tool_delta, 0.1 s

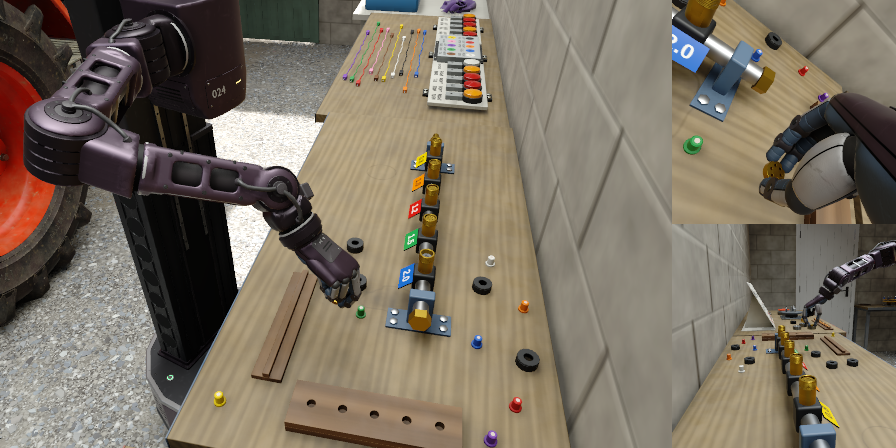R 4 560 564, 0 100 0, 90 1 -44, 12, tips 13 26 104, 20 51 105, 5 51 106, -8 35 50, -18 34 45. Base. Camera 1495, 0 60 80, 100 0 0

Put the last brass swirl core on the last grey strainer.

R543528478500500506488t500505499i500497499m500496498r500501499l500500500
